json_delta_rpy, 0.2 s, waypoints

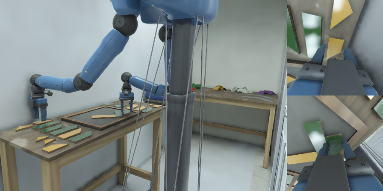R 310 -102 32, -1 0 -100, -69 -72 0, 49. L 626 327 24, 0 0 -100, 100 3 0, 62. Base. Camera -517 992 388, 53 -83 -18, -84 -54 2

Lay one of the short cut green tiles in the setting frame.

{"right": {"position": {"x": 0.1, "y": 1.0, "z": -4.3}, "grip": 0.41}, "left": {"position": {"x": 0.2, "y": 0.0, "z": -7.4}, "rotation": {"roll": 0.0, "pitch": 0.0, "yaw": -0.5}}, "base": {"forward": -0.1, "left": 0.0, "turn_left": 0.0}}
